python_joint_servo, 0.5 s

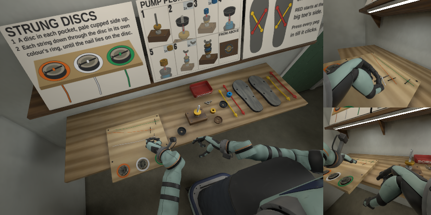R joints 14 6 -59 100 7 -50 99, 319 160 62, -5 76 -65, 100 7 0, 39, tips 13 4 105, 12 75 105, 5 37 62. L joints -5 37 -20 110 -5 -68 153, 441 348 56, 73 -24 -64, -31 -95 0, 0, tips 15 -32 90, 16 -43 92, 5 -37 58. Torso joints 322. Base. Camera 142 363 802, 53 -12 -84, -30 -95 -4
right.servo_j([0.253, 0.113, -1.027, 1.738, 0.114, -0.871, 1.724])
right.gripper.move(0.039)
right.move_thumb(0.013, 0.004, 0.105)
right.move_index(0.012, 0.075, 0.105)
right.move_middle(0.005, 0.037, 0.062)
left.servo_j([-0.088, 0.646, -0.355, 1.928, -0.087, -1.179, 2.665])
left.gripper.move(0.000)
left.move_thumb(0.015, -0.032, 0.090)
left.move_index(0.016, -0.043, 0.092)
left.move_middle(0.005, -0.037, 0.058)
torso.move(0.322)
base.move(0.000, 0.000, 0.000)

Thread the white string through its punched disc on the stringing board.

right.servo_j([0.252, 0.114, -1.026, 1.739, 0.114, -0.871, 1.724])
right.move_index(0.013, 0.075, 0.105)
right.move_middle(0.005, 0.036, 0.062)
left.servo_j([-0.351, 1.184, -0.177, 2.149, 0.134, -0.713, 2.530])
left.move_thumb(0.016, -0.037, 0.088)
left.move_index(0.017, -0.039, 0.089)
left.move_middle(0.005, -0.037, 0.055)
